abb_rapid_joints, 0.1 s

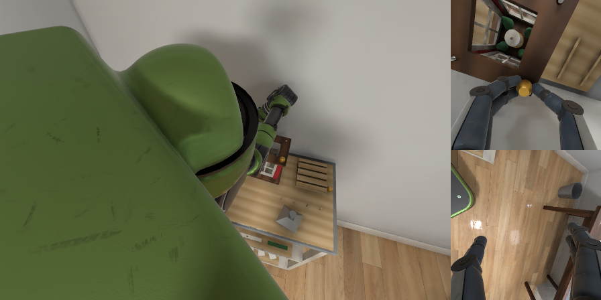R joints 21 -21 111 0 -105 0, 339 -316 111, 40 -15 -90, 85 -31 43, 126, tips 0 -75 146, 12 74 147, -12 74 147. L joints 39 34 60 -36 -107 -72, 480 619 211, 4 0 -100, -90 44 -4, 16, tips 0 17 145, 12 -16 146, -12 -17 147. Torso joints 842. Base. Head 68 55. Camera 60 68 998, 22 54 -82, 93 -38 0
T_ROB_R: MoveAbsJ [20.6,-20.9,110.9,0.0,-104.7,-0.5], vmax, fine, tool0;
T_ROB_R: g_MoveTo 126.1;
T_ROB_R: Set_thumb [0.0,-74.9,145.6];
T_ROB_R: Set_index [11.5,73.7,146.7];
T_ROB_R: Set_middle [-11.5,73.7,146.7];
T_ROB_L: MoveAbsJ [39.0,33.7,60.0,-36.0,-107.3,-71.6], vmax, fine, tool0;
T_ROB_L: g_MoveTo 16.3;
T_ROB_L: Set_thumb [0.0,16.8,145.0];
T_ROB_L: Set_index [11.5,-16.0,146.2];
T_ROB_L: Set_middle [-11.5,-17.1,146.5];
Set_torso [842.3];
Set_base [0.0,0.0,0.0];
Set_head [67.7,54.6];

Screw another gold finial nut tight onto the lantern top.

T_ROB_R: Set_index [11.5,73.6,146.8];
T_ROB_R: Set_middle [-11.5,73.6,146.8];
T_ROB_L: MoveAbsJ [39.0,28.1,69.7,-37.5,-92.5,-99.0], vmax, fine, tool0;
T_ROB_L: g_MoveTo 1.8;
T_ROB_L: Set_thumb [0.0,8.3,142.0];
T_ROB_L: Set_index [11.5,-8.5,143.7];
T_ROB_L: Set_middle [-11.5,-8.6,143.5];
Set_base [-0.2,0.1,0.0];
